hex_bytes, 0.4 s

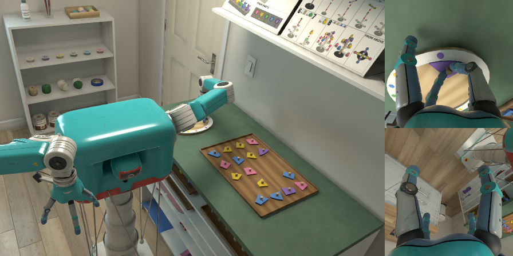R -278 772 651, 0 100 0, 87 0 49, 126, tips 0 -73 123, 72 0 123, 0 72 123, -72 0 123. L 153 1058 1682, 0 100 1, 99 0 12, 12, tips 0 12 122, 76 0 122, 0 -13 123, -75 0 122. Base. Camera 1094, 5 57 82, 100 -9 0

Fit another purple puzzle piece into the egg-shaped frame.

8008008008008008000008008008008008008008008008008008008007F38097D3800800800DB580082E8058738007C98007EB8017998007CC800800800
